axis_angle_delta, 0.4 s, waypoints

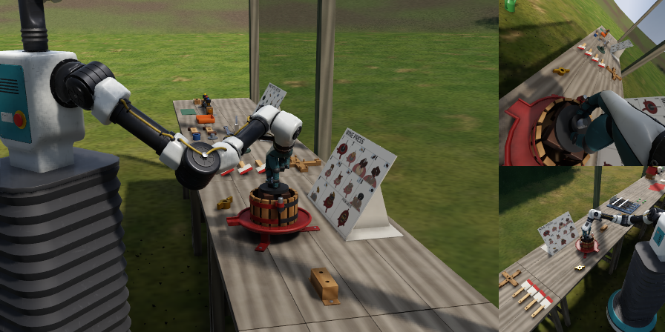R 482 -435 172, 0 0 -100, 72 69 0, 31, tips 16 23 125, 24 68 126, 7 68 126, -10 43 56, -22 42 51. Base. Camera -885 -1267 684, 80 54 -28, 56 -83 -1

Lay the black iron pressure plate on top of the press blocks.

position: -0.1 0.0 -0.2; rotation: -0.91 -0.40 0.13 0.1; gripper: 1.6; thumb: 0.2 2.8 -0.9; index: -0.2 -1.4 -0.4; middle: -0.1 -1.5 -0.6; ring: 0.0 0.0 0.0; little: 0.0 0.0 0.0
base: 0.0 0.0 0.0
